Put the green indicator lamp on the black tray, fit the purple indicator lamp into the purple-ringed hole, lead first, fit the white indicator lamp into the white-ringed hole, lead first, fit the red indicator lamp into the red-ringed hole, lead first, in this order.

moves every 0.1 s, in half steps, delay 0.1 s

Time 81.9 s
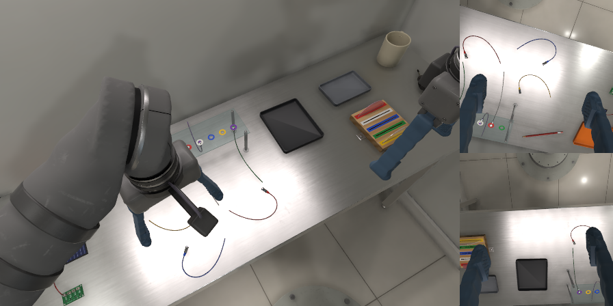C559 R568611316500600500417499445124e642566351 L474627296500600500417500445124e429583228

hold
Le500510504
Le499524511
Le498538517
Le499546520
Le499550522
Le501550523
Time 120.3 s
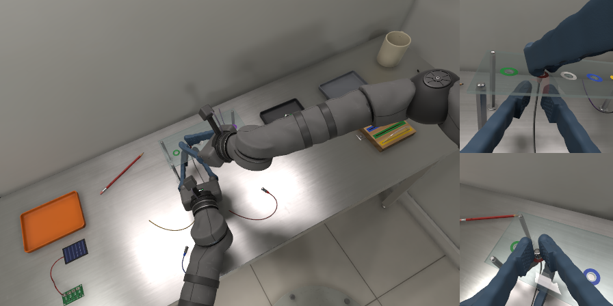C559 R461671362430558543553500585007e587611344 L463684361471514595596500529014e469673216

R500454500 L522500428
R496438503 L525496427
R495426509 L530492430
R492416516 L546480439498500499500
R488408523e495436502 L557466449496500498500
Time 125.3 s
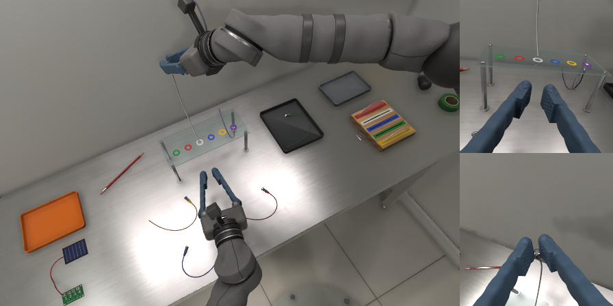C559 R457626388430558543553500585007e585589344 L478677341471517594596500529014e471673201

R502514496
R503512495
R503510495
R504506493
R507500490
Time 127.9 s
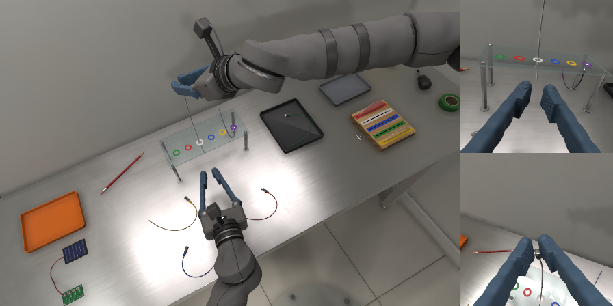C559 R465630374430558543553500585007e594587348 L478677341471517594596500529014e471673201

R515582472
R515588472
R513592471
R511594474
R511594479e500554500
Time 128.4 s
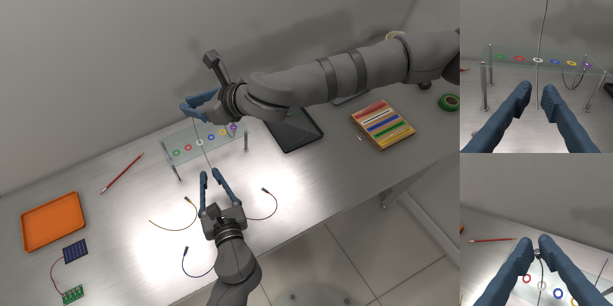C559 R468646368430558543553500585007e595597349 L478677341471517594596500529014e471673201

R508590484
R507582488
R504572493
R502562496
R502542496
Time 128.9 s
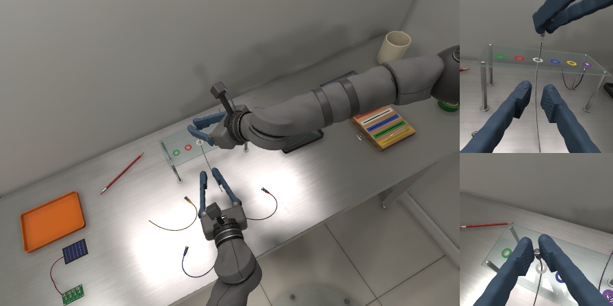C559 R469662366430558543553500585007e595606349 L478677341471517594596500529014e471673201

R501524498
hold
hold
hold
hold
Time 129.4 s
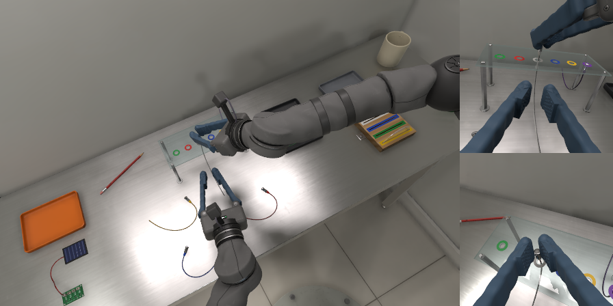C559 R469666366430558543553500585007e595608348 L478677341471517594596500529014e471673201

R499504502
R499508502
R499512502e495500497
R497514501e495498497
R498514499502500501500e492494498
R500514500e492490498
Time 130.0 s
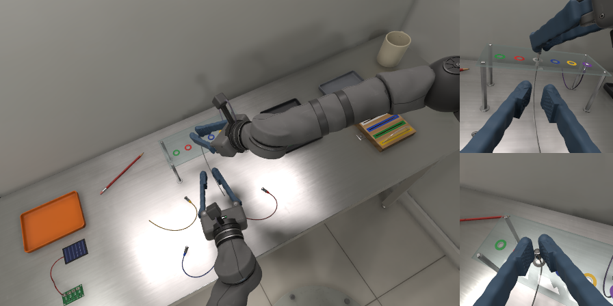C559 R469668366430558543553500585007e594609348 L478677341471517594596500529014e471673201

R502514501e492488498
R502514501e492484498
R500514500e490484497
R500514500500500500510e488484496
R500510500500500500508
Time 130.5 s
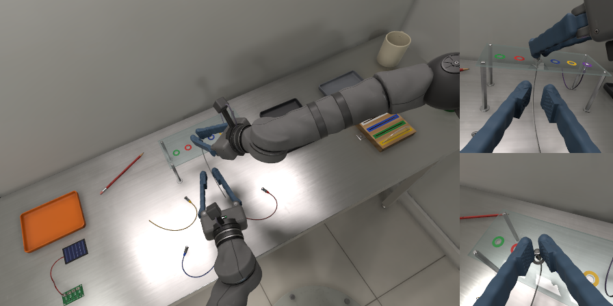C559 R469671366430557543553500585007e593606348 L478677341471517594596500529014e471673201

hold
hold
hold
hold
R500500500
